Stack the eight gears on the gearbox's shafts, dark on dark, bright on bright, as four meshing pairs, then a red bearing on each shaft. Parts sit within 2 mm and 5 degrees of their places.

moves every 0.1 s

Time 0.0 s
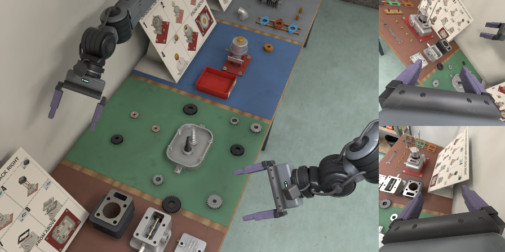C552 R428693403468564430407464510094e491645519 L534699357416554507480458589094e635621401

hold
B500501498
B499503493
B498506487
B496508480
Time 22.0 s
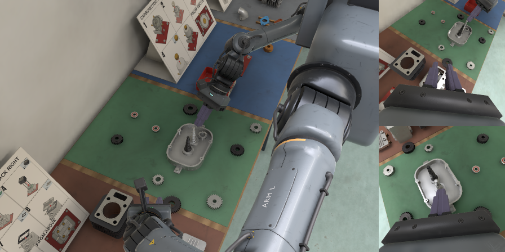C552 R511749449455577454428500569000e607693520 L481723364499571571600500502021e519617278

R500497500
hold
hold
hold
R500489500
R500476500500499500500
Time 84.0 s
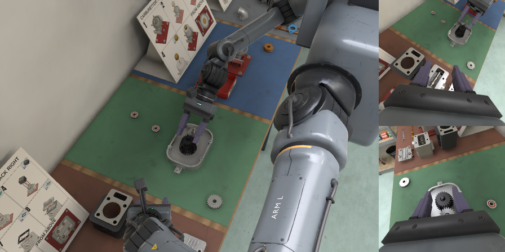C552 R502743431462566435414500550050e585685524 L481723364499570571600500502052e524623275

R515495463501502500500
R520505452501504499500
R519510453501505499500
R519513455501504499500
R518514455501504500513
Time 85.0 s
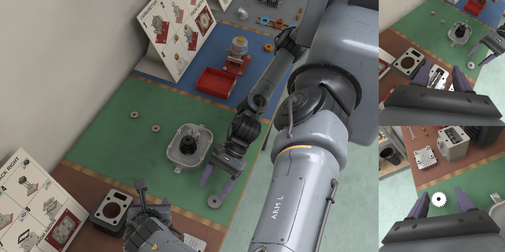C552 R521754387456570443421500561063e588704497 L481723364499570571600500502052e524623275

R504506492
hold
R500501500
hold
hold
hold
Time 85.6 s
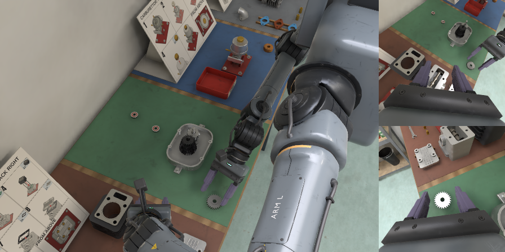C552 R522756385455570444422500562063e588705495 L481723364499570571600500502052e524623275

R501507499
R501514498
R501516498
R501514499e505503495
R500510500e505502496
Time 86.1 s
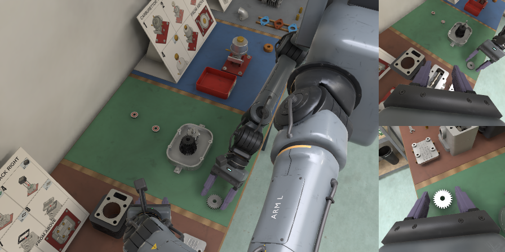C552 R523762384455570444422500562063e589706494 L481723364499570571600500502052e524623275

R500506500500501500500e501501498
R500503500
hold
hold
R500500500500500500475
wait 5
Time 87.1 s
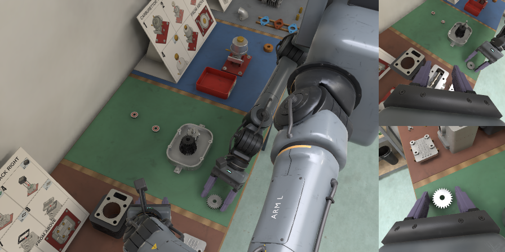C552 R523764384455570444422500563063e589706493 L481723364499570571600500502052e524623275

hold
hold
hold
hold
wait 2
R499489505
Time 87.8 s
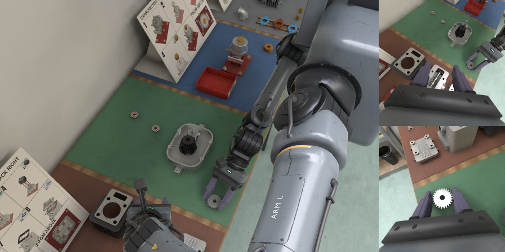C552 R523764384455570444422500563049e589706493 L481723364499570571600500502052e524623275

R497478511
R493472523
R490470533
R489472540
R488475542500501500500
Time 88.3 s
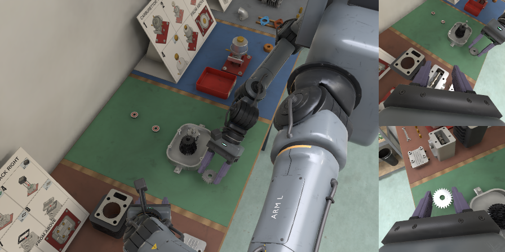C552 R518748401455570445422500563049e589701506 L481723364499570571600500502052e524623275

R488478543
R488480544
R487482545
R487484546
R487488546
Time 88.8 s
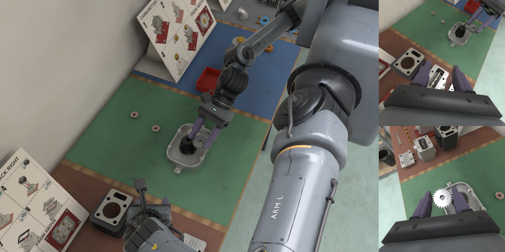C552 R511739423454570445423500564049e590689522 L481723364499570571600500502052e524623275

R488492546500501500500
R490498538
R492504528
R495507515
R498507506
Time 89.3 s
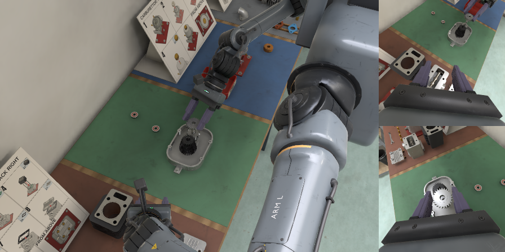C552 R506739440454570445423500564049e593682530 L481723364499570571600500502052e524623275

hold
R500501500
hold
hold
R500500500
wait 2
R501502500
R501505500
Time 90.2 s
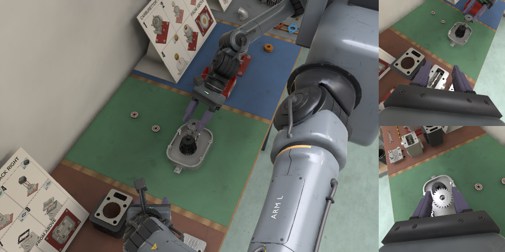C552 R506741441454570445423500564049e594682530 L481723364499570571600500502052e524623275

R501506500
R500506500
R500507500
R500507500
R500507500
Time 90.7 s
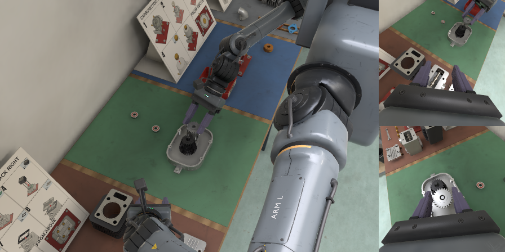C552 R506745441454570445423500564049e594683529 L481723364499570571600500502052e524623275

R500508500
R500508500
R500507500
R500505500
R500503500
